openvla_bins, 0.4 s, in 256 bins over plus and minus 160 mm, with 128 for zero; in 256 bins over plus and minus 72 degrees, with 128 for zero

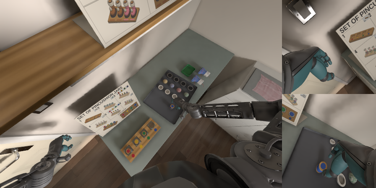R 284 95 809, 0 36 93, -42 -84 33, 30, tips 15 16 125, 15 77 125, 6 44 75, -10 40 66. L -449 305 592, -2 37 93, 58 76 -29, 29, tips 15 -25 124, 24 -69 125, 6 -69 126, -10 -40 66. Base. Head -19 69. Camera 871, 0 -36 -93

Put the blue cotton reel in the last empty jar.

128 137 151 128 128 128 80 128 128 128 128 128 128 128 128 128 128 128 128 128 128 128 128 128 128 78 128 128 128 128 128 128 128 128 128 128 128 128 128 128 128 128 128
